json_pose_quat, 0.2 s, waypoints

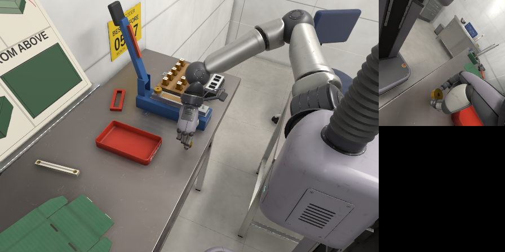R 352 -151 31, 0 0 -100, -16 99 0, 11, tips 13 23 104, 13 55 105, 6 38 53, -8 36 47. Base. Camera 186 395 645, 21 -69 -69, -92 -38 10
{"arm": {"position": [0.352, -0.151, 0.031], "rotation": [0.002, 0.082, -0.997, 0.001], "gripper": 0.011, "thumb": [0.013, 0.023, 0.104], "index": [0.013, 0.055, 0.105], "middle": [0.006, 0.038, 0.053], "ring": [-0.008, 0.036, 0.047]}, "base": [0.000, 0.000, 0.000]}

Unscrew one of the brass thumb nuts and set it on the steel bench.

{"arm": {"position": [0.352, -0.151, 0.015], "rotation": [0.000, 0.081, -0.997, 0.000], "gripper": 0.000, "thumb": [0.014, 0.040, 0.099], "index": [0.015, 0.038, 0.099], "ring": [-0.008, 0.035, 0.048]}}
